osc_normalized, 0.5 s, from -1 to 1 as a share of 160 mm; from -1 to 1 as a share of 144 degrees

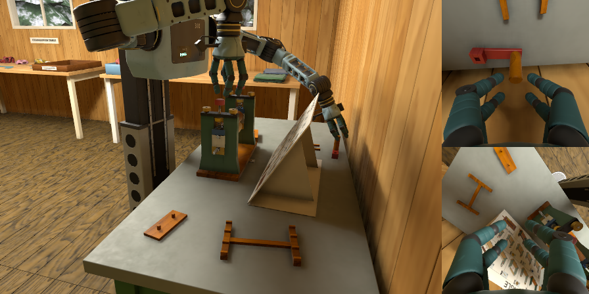R 392 -196 331, 0 0 -100, -88 48 0, 28, tips 19 -22 131, 19 23 131, -19 22 131, -19 -22 131. L 603 382 79, 49 9 -87, -17 99 0, 36, tips 19 26 131, 19 -26 131, -19 -26 131, -19 25 131. Base. Camera 804 -909 481, -48 80 -36, 85 52 1

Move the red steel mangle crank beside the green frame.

[0.000, 0.000, 0.000, 0.000, 0.000, 0.000, 0.50, 0.000, 0.000, 0.000, 0.000, 0.000, 0.000, 0.000, 0.000, 0.000, 0.000, 0.000, 0.000, 0.009, 0.003, -0.068, 0.003, 0.001, 0.000, 0.36, 0.000, 0.000, 0.000, 0.000, 0.000, 0.000, 0.000, 0.000, 0.000, 0.000, 0.000, 0.000, 0.000, 0.000, 0.000]
